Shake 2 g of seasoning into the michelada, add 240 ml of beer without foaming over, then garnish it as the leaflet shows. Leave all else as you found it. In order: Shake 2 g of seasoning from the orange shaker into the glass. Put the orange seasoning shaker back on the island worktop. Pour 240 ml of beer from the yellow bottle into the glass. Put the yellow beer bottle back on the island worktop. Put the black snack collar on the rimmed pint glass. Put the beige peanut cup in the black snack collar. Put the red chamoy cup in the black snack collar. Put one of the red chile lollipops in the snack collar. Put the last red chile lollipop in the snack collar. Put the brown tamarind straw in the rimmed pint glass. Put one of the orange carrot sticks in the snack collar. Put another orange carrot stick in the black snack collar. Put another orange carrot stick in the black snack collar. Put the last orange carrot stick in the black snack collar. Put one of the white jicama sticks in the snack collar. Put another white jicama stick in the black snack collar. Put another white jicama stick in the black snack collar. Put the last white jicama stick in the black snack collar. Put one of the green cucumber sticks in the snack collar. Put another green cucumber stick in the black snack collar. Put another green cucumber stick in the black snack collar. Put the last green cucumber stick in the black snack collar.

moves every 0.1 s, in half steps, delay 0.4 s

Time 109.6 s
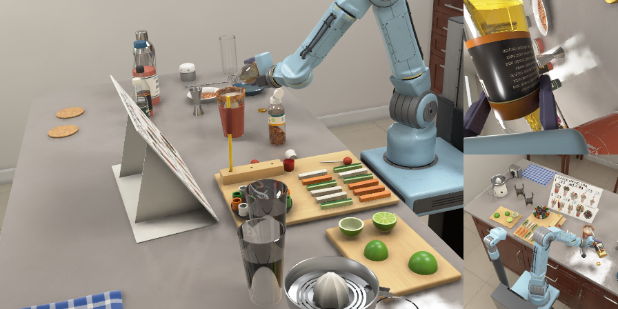C526 R506648688437534570522594474060e595573646

hold
hold
hold
hold
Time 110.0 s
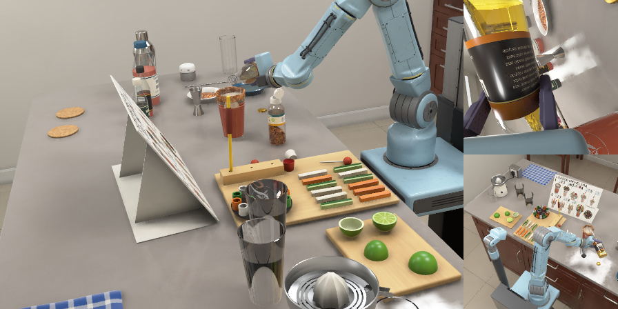C526 R506648688437534570522594474060e595573646

hold
hold
hold
hold
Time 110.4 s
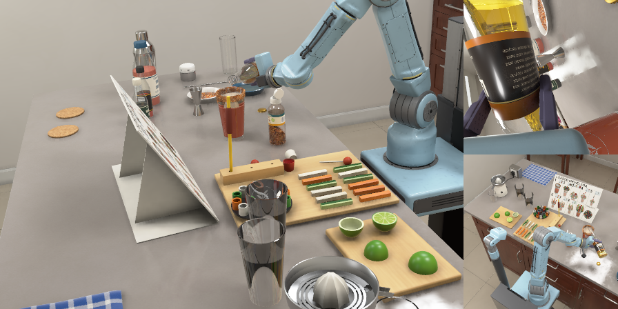C526 R506648688437534570522594474060e595573646

hold
hold
hold
hold
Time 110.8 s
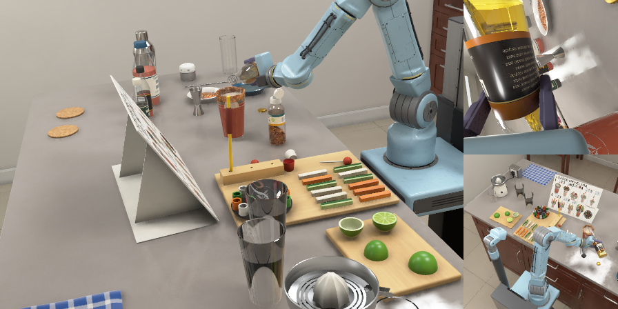C526 R506648688437534570522594474060e595573646

hold
hold
hold
hold
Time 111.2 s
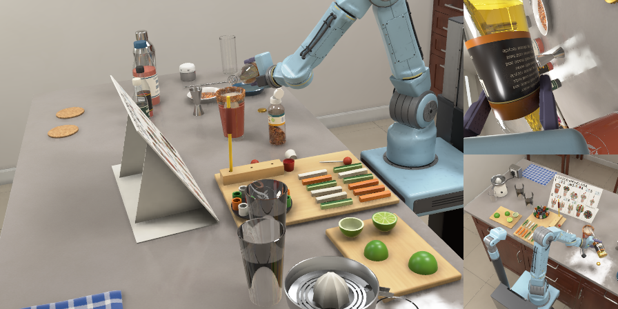C526 R506648688437534570522594474060e595573646

hold
hold
hold
hold
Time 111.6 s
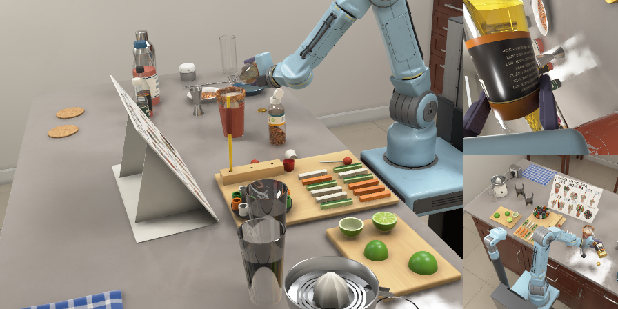C526 R506648688437534570522594474060e595573646

hold
hold
hold
hold
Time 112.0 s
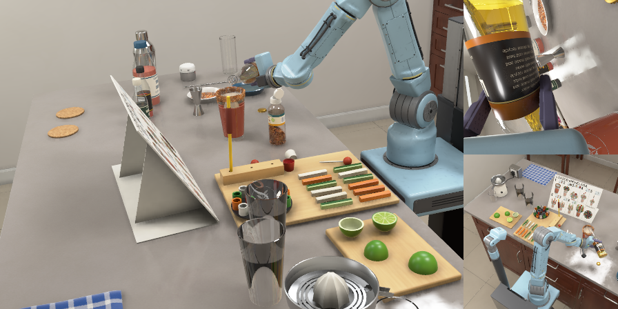C526 R506648688437534570522594474060e595573646

hold
hold
hold
hold
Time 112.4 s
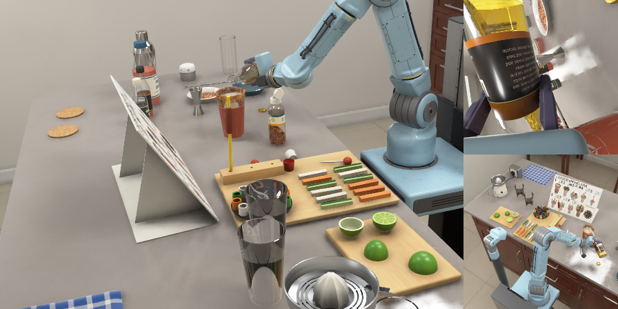C526 R506648688437534570522594474060e595573646

hold
hold
hold
hold
